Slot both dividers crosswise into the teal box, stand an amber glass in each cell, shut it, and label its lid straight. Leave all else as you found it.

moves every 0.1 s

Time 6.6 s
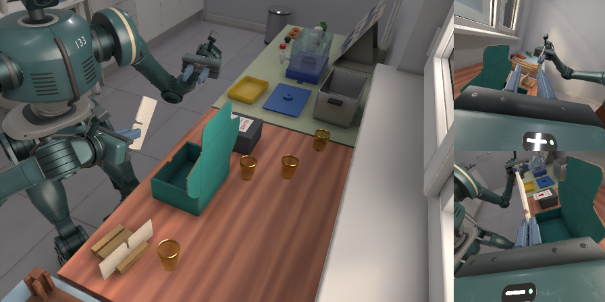C540 R456622419544528585589503454003e368646382 L481615467479487403403494522032e457677556

R512472526517498490500 L483492478485507502500
R512473526517498490500 L483492478485507502500
R511472526516498491500 L484491478486508503500
R510475523515498492500 L485492480487507503500
R508479519513499493500 L487494483489506502500
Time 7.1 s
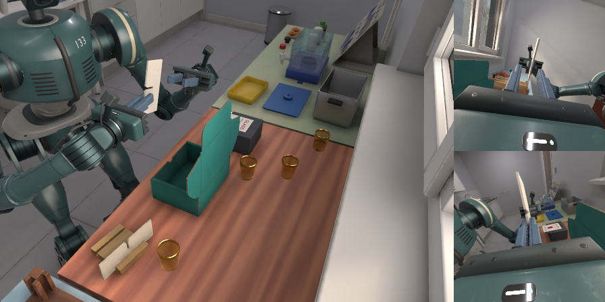C540 R462607433541494591591501459003e377653391 L472610455467461414407498536032e451685538

R505485513509499494500 L491496489492504501500
R503491508505499496500 L496498494496502501500
R502496503 L498499497498501500500
R501499501
hold
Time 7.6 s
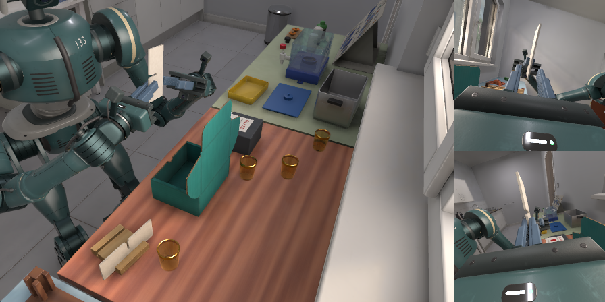C540 R463602437540483590592500460003e380655395 L470609451464453419409500540032e448686532

hold
L494495493
L488490485500499499500
L488489483499499499500
L490491484
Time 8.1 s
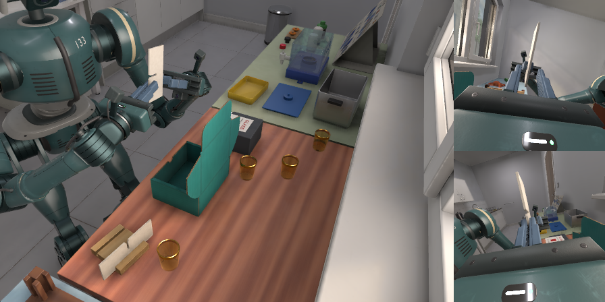C540 R463602437540483590592500460003e380655395 L466605446465453419408501540032e450685528

L492492485
L494492487
L497495492
hold
hold
L500501500500500500468
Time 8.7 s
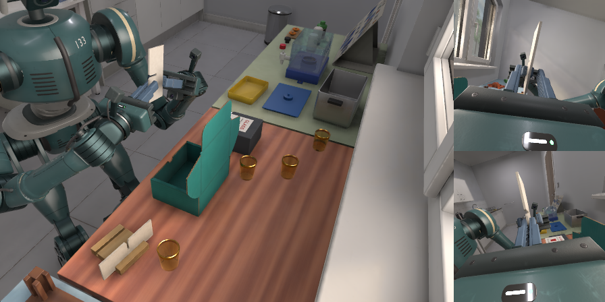C540 R463602437540483590592500460003e380655395 L463602441465453419408501540032e452684524

hold
hold
hold
hold
hold
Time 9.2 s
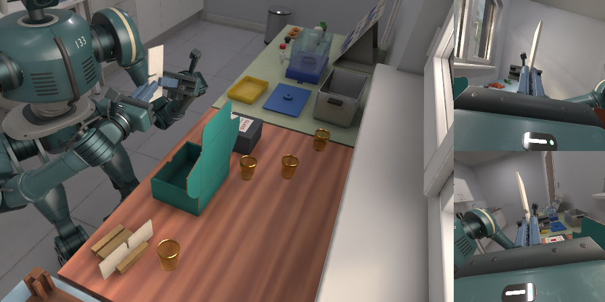C540 R463603437539483590592500460003e380655395 L463603441465453419408501539003e452684524

R500500500500500500529
hold
hold
hold
hold
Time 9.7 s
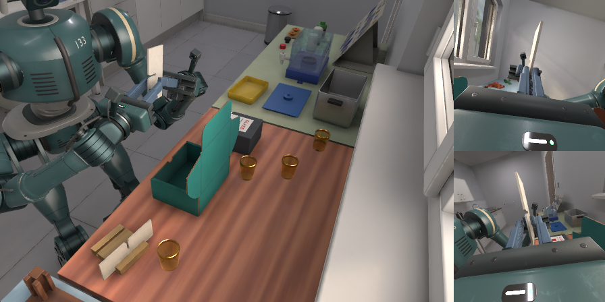C540 R463603437539483590592500460031e380655395 L463603441465453419408501540003e452684524

hold
R499500498 L501500502
R495503489 L507503510502498500500
R491507478498501501500 L514507518504497501500
R490513472494501504500 L519510516508494502500e505498523
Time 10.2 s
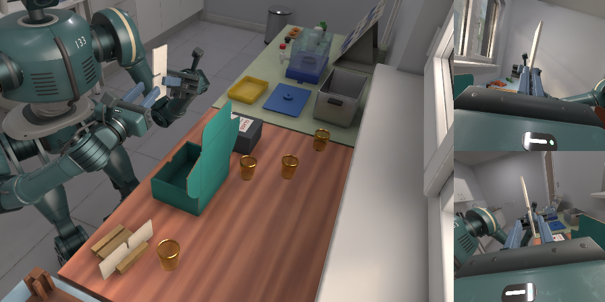C540 R461604432540484590591500459032e378655393 L466604445467455417407500537003e452684529

R491519471490501506500 L523511509512491503500e510495525
R493523472487502507500 L524512504514490503500
R495525473486502508500 L523512504514489503500
R495525474486502509500 L523512504514489504500
R495524475485502509500 L523511505514489504500
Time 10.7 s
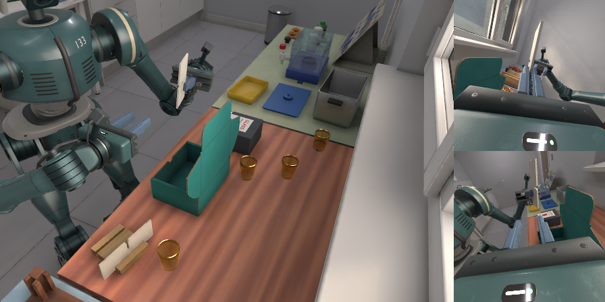C540 R458616417543511589590502456032e371648385 L479611449486476404403486518003e459680543

R495524475485502509500 L521510507514490504500
R495524475485502509500 L520509509514490504500
R495525474486502508500 L520508511514490505500
R495525473486502508500 L519506513515490506500
R495524473485502509500 L519504516515490506500
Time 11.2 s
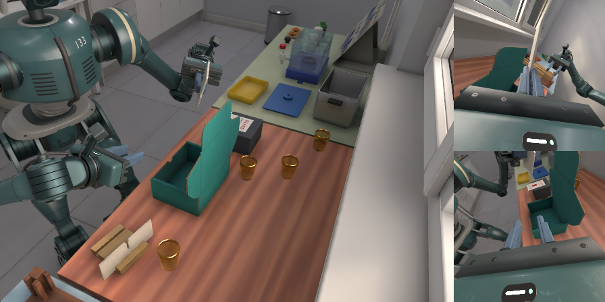C540 R455630402543541581588504452032e367640379 L490615454505502400403476494003e468671554

R495523474485502509500 L517503518514491506500
R494524474485502508500 L516501520513491506500
R494524473485502509500 L515500521514491507500
R494523473485502509500 L514500522514491507500
R494523472485502508500 L515500523514491507500
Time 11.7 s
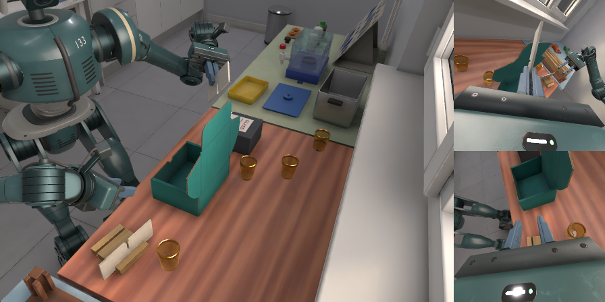C540 R452642388536568563585503448032e366633377 L498616465520530407410468470003e476657563

R494523472486501508500 L514500523514492507500
R494523472486502509500 L514499524514491507500
R494523473485502509500 L514499524514491507500
R493522473485502508500 L514499524514491507500e508469512
R494520475487502508500 L513500524514491507500
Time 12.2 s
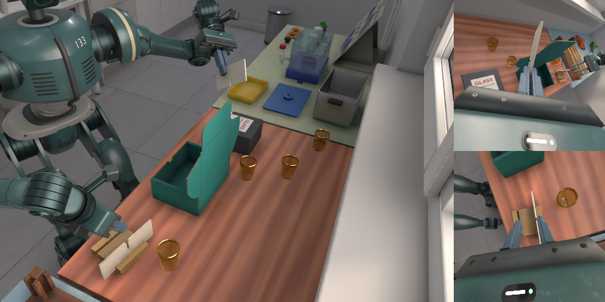C540 R449655372526588541583501444032e367629376 L506616478528556422421467448003e481641571

R495517478489501507500 L512499522513492506500
R496511485492501504500 L507499514508495504500
R498507491495501502500
R499504496497500501500
hold
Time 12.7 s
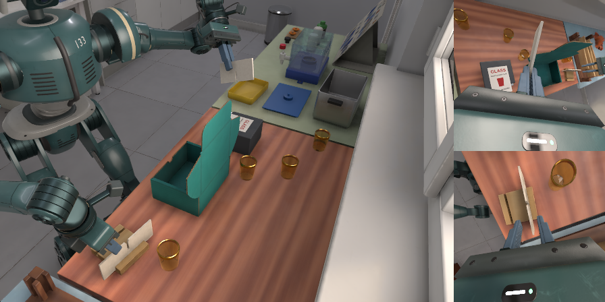C540 R447661365520594528582500443032e368627376 L509616484530567432428470438003e482632574

L500500500
hold
hold
R502509503
R504518506
R504521507
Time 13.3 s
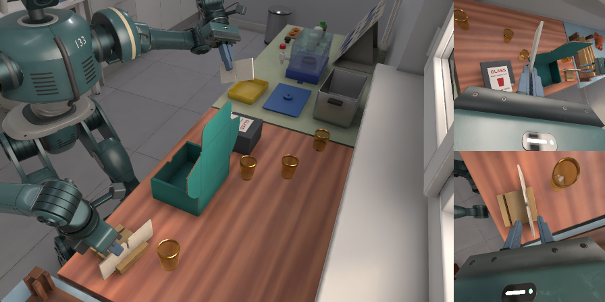C540 R448665366520594528582500443032e368629376 L509616484530567432428470438003e482632574

R503518506
R503517505
R504515505
R502509503
R500503501
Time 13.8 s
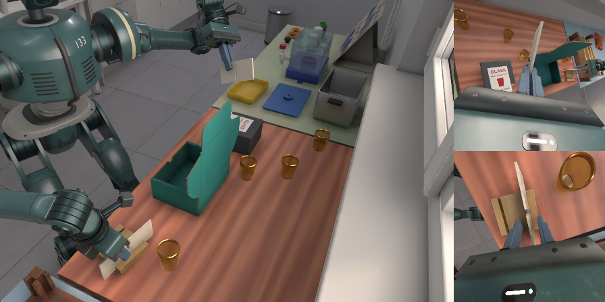C540 R450673369520594528582500443032e368633377 L509616484530567432428470438003e482632574

hold
R500500500500501500468
hold
hold
hold
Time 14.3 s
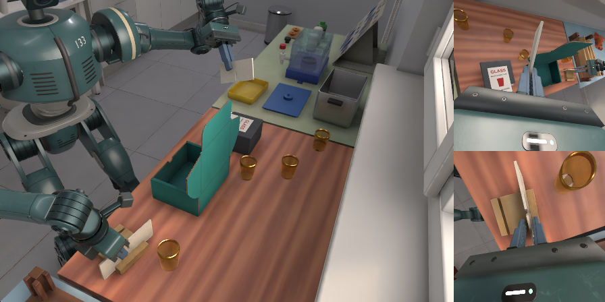C540 R449673369520594528582500442011e368633377 L509616484530567432428470438003e482632574

hold
hold
R500497500
R500486500
R501473501
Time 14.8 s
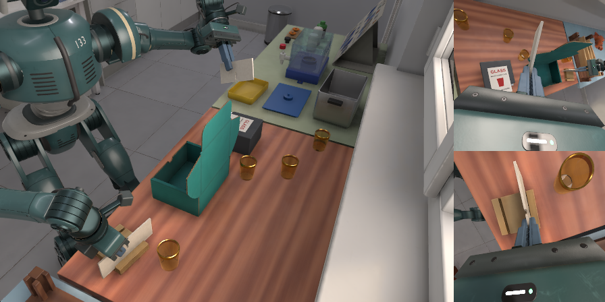C540 R449670369520594528582500442003e368632377 L509616484530567432428470438003e482632574

R504466509500499500500
R507464520500499499500e507490500
R511468532500499497500e507495501
R514473540501498497500e509497503
R517479544501497497500e514498505
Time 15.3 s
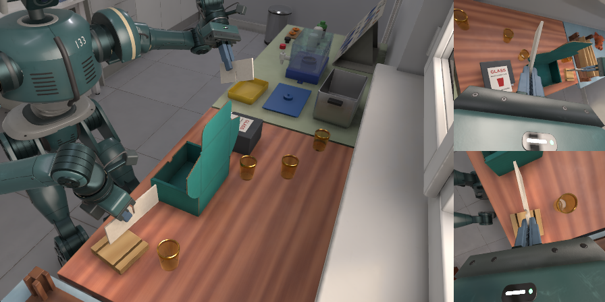C540 R454653382522593528583497444003e371627377 L509616484530567432428470438003e482632574

R520483545501497498500
R523489545500497499500
R525495545500496500500
R527500544500496501500
R528503543500496502500
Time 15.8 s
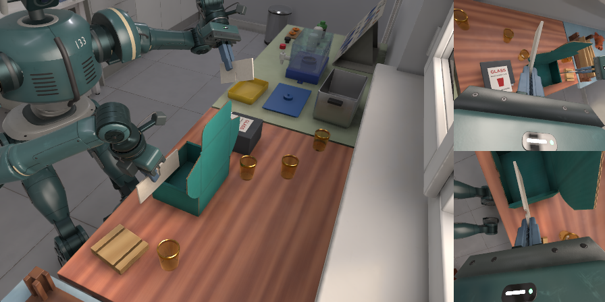C540 R466648407521593530586497450003e385626384 L509616484530567432428470438003e482632574

R528504543500496502500
R527504541500496502500
R524503535499497502500
R519502527499498501500
R512501518500498500500
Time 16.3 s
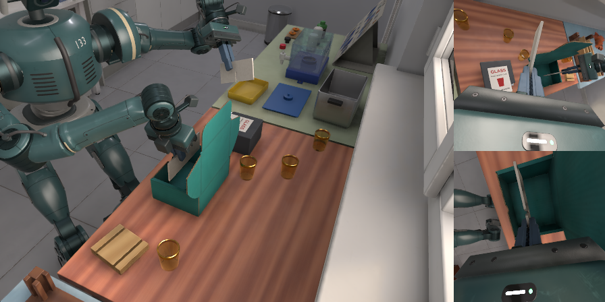C540 R479650427515594530589500455003e400622398 L509616484530567432428470438003e482632574

R507501510
R503501504
R501500502
hold
hold
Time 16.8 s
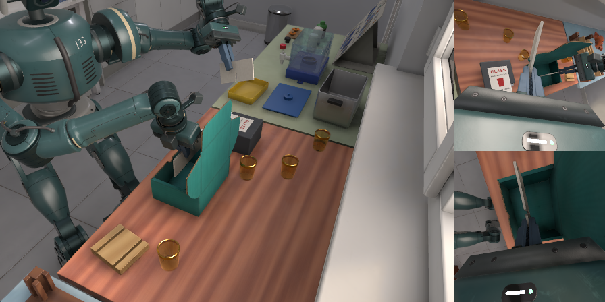C540 R481650430515594531590500456003e402622400 L509616484530567432428470438003e482632574

hold
R503508499
R506518498
R505525499500501500500
R503529500
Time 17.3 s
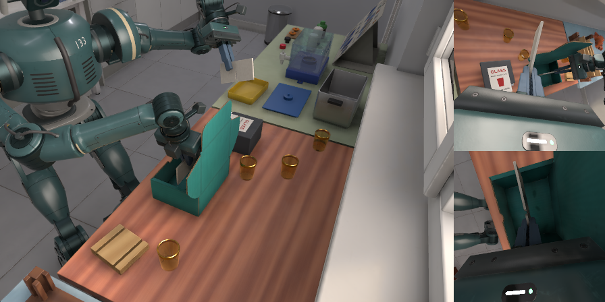C540 R483658430515594531590500456003e403624401 L509616484530567432428470438003e482632574

R501532500
R501533499
R500526499
R500518500
R500511500
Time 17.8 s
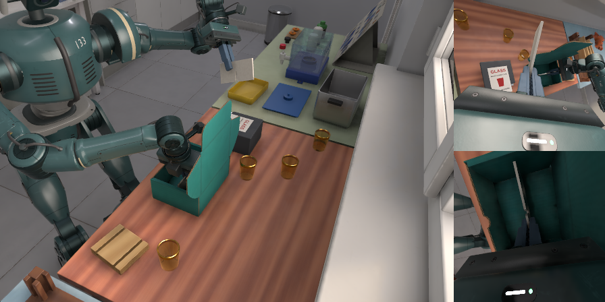C540 R483672430516594530590500456003e401632401 L509616484530567432428470438003e482632574

R500508500500500501523
R500505500
R500502501500500500500
hold
hold
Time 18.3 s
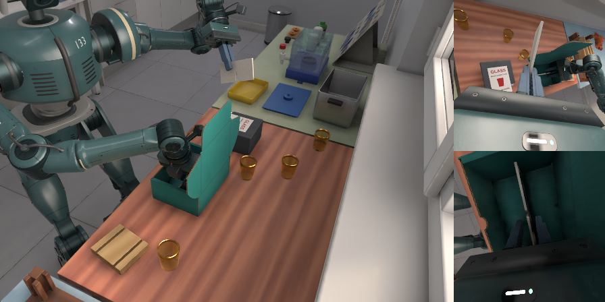C540 R483674430515594530590500456026e401633402 L509616484530567432428470438003e482632574

hold
R500497500 L499501499
R500485500e501495500 L493507496501501503500
R500471499e501489499 L486513492501502506500
R499464497500503500500e501486497 L481516489501501507500
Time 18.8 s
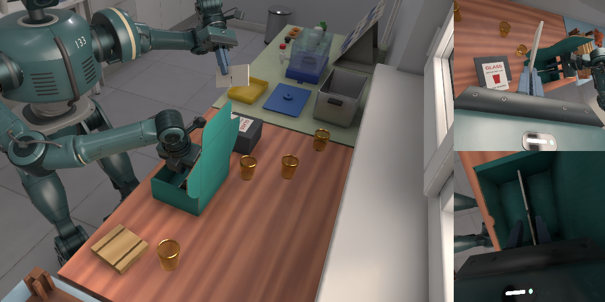C540 R483665430516594530589500455026e402630401 L505620482525569432428466439003e482632574

R497464495500507500500e499486494 L478518487502501507500
R495473491500512500500e494491490 L476519486504501507500
R494486487500516500500e489497487 L475518485506500507500
R494494485500518500500 L473518483507498506500
R493498485500519500500 L473517482509497505500
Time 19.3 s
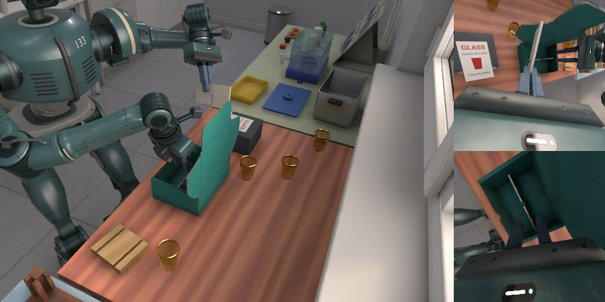C540 R480655423523594525574500433026e398626396 L491630473517578440434464434003e485629570

R493501485500519500500 L476516481510497504500
R493502485500518500500 L479516479511496502500
R493502485500518500500 L482516476511495501500e516502448
R492501485500518499500 L485516474511494500500e513492453
R492500485500518499500 L490516473510494500500e510487459
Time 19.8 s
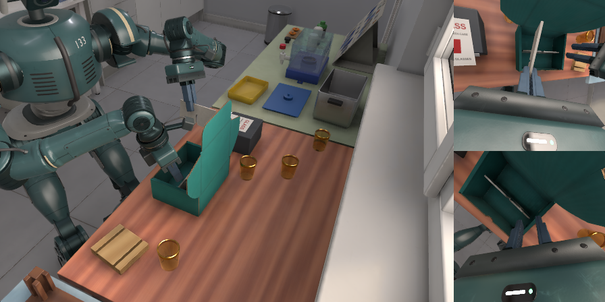C540 R476656415532594515546499411026e391629390 L481639460519589458441476423003e495631544

R493501485500519500500 L493517471509494499500e507485461
R493502484500519500500 L496517471509494498500e504484460
R493501484500518500500 L497516471509494498500e502483462
R494501483500518500500 L497515473509493499500e500481464
R494501483500518500500 L497514474508494499500e498480466
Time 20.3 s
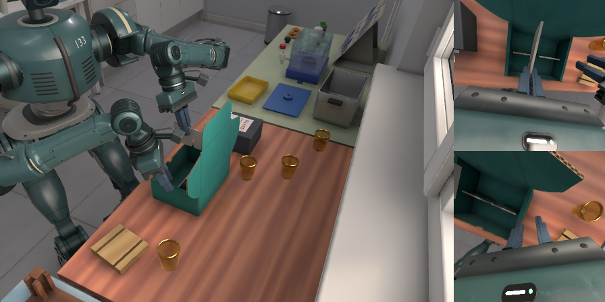C540 R473656406535594504513499401026e385630386 L479648445525594478451492413003e498622523

R494502482500518500500 L498512477507495498500e497482471
R496501481500518500500 L499510482505496499500e496485477
R497501481500519500500 L499506489503497499500e497489486
R497502479500519500540 L499503494e498491492
R497503478500518500540 L499501497501500500500e500493497
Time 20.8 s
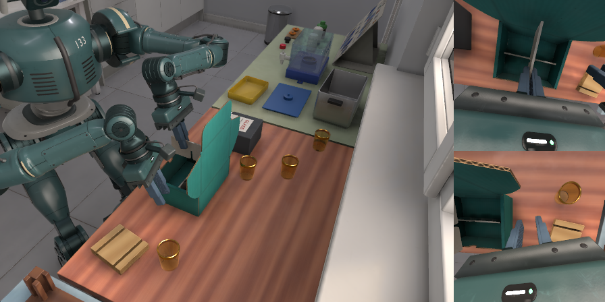C540 R471657395535593492478500403030e383630384 L479651438528595486456500410003e496614512

R499503477500518501540 L500501499e499493500
R501502476500518501539
R502503474500518500500
R504504472500518500500 L500500500
R506504471500518500500
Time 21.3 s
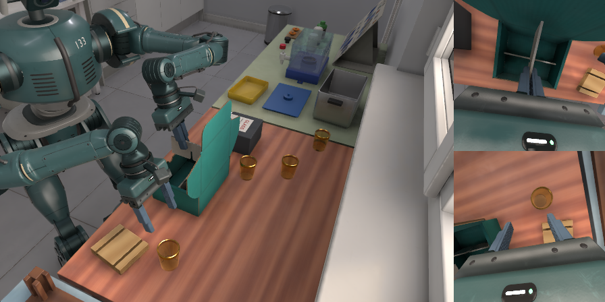C540 R472659381529594481446500416074e384629384 L479652438528595487456500410003e496612512

R506503473500516500500
R505503477500513500500
R503502485500509500500
R502501491500506500500
R501500495
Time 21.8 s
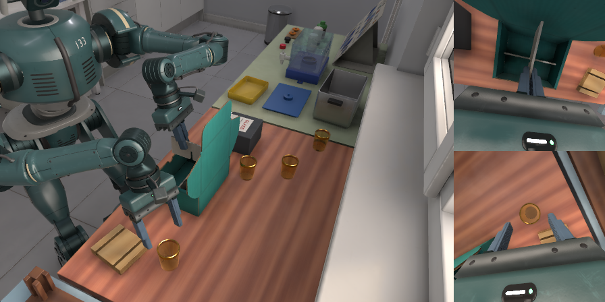C540 R474660372525594477431500428074e388627386 L479652438528595487456500410003e496612512

hold
hold
R500500500
hold
hold
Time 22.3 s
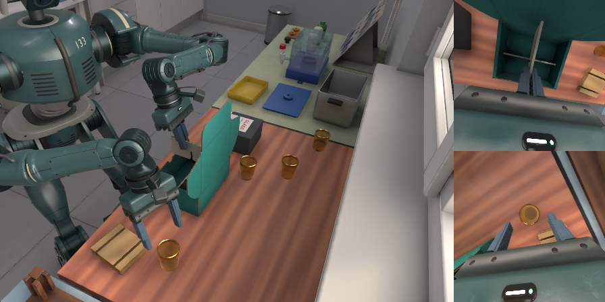C540 R474660372525594476431500428074e388627386 L479652438528595487456500410003e496612512

hold
hold
hold
hold
L501509498
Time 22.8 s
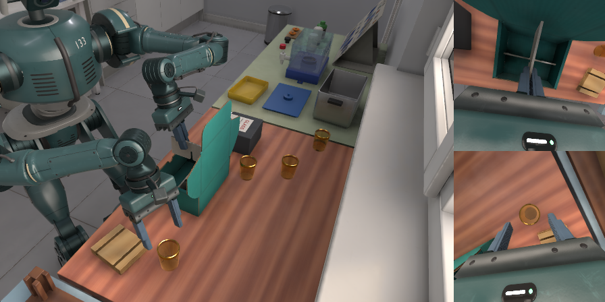C540 R474660372525594476431500428074e388627386 L479652438528595487456500410003e496612512

L501517496
L501519496
L501517497
L501515499
L500513500
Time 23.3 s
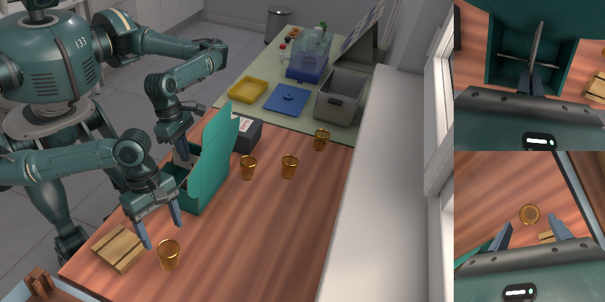C540 R474660372525594476431500428074e388627386 L479661436528595487456500410003e496617511

L500513500
L500514500
L500517500
L500518500
L500518501
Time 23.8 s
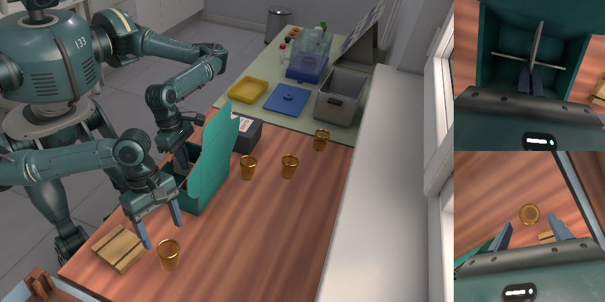C540 R474660372525594476431500428074e388627386 L479669436528595486455500410003e496621512

L501519500
L500520500
L500518500
L500514500
L500511500
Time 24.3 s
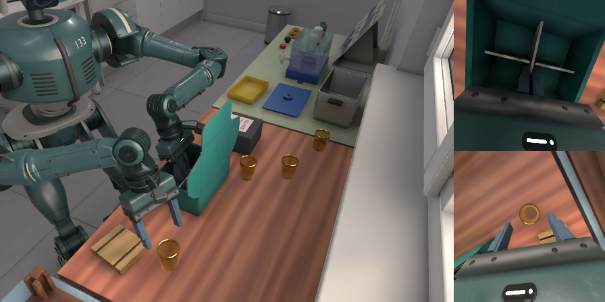C540 R474660372525594476431500428074e388627386 L479675436527595486456500410003e496624512

L500512500
hold
hold
R503509497 L500510500
R505517495 L500509500
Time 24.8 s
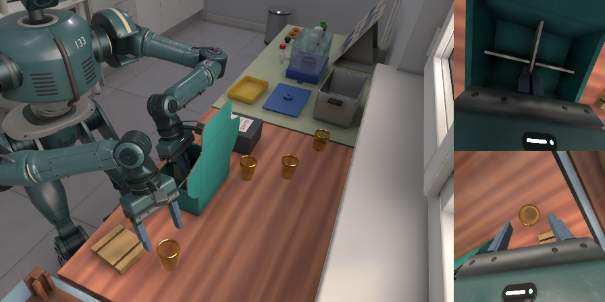C540 R475663371525594476431500428074e388628387 L479675436527595487456500410003e496624512

R505520495 L500507500
R504517495 L500506500
R504515496 L500504500
R504514497 L500503500
R503509498
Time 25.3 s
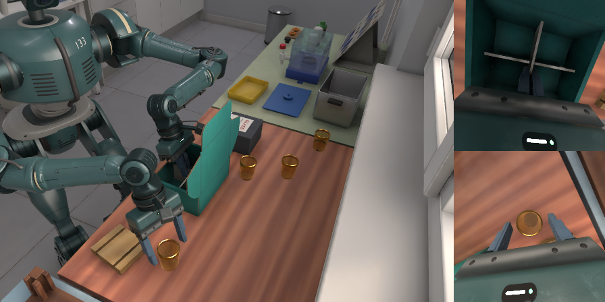C540 R477671369525594476431500428074e389631389 L479675436527595487455500410003e496624512

hold
hold
R500500500500500500471 L500503500500499500519
hold
L500501500
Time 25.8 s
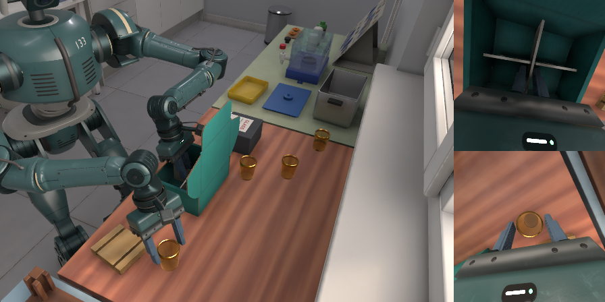C540 R477671369525594476431500428056e389631389 L479676436527595487456500410020e496625512

L500499500499500499500
hold
hold
R500498500 L500497500
R499490501500500500494 L500485500
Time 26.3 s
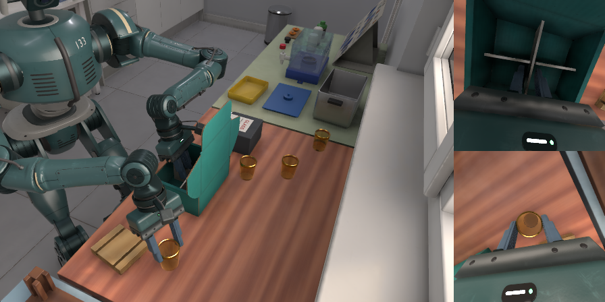C540 R477671369524594476431500428049e389631389 L479675436528595486456500410022e496624512

R497481503 L500471500
R493479508 L501463502
R489482513 L504462505500501500500
R486484518 L516471517500503500500
R484485523501500499500 L527483528499504500500e508489541
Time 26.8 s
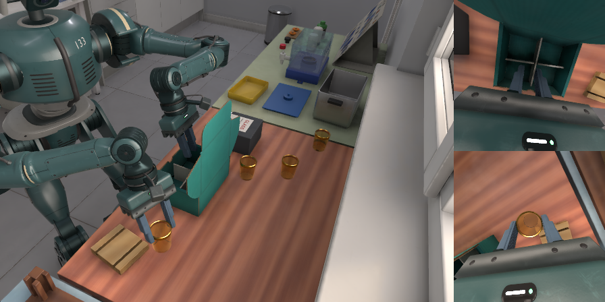C540 R472660375525594476431500428049e386628385 L484657441528595485454500411022e497617516

R487485528 L534493535498505500500
R491484531 L535498537498505500500
R496483532 L536500538499505500500
R500482533500499500500 L537500538499506499500
R502483533 L537499537498506499500
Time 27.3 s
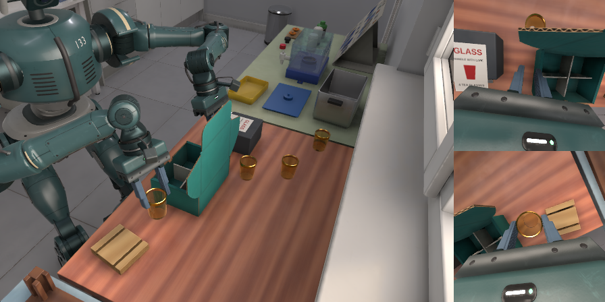C540 R468651392526594477431501427049e385627385 L504656462527594479445497417022e497616545

R504484533e512486506 L537500536498505499500
R505486533e512477505 L540501531499505499500
R505489535500499501500e513478507 L544501524500506499540
R505494536e513483509 L547503511500506500540
R505498536500499501500e514486511 L549504497500505500540
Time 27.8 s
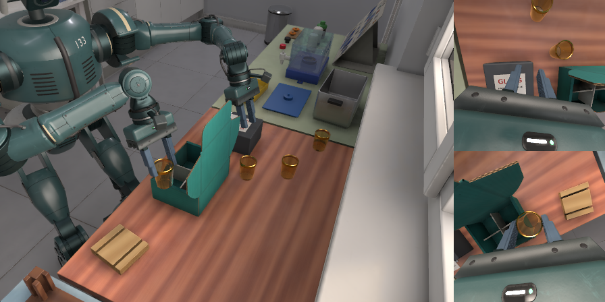C540 R470646412526594477432500427049e393618389 L527657474525594475436496423037e492616560

R505501534 L546506482501504499540
R505502531e513494512 L542507471502504499532
R504502525500499500500e510490509 L537507464502503499500
R503502520e509492508 L533506462502502498500
R502502514e507498506 L526505467501502498500
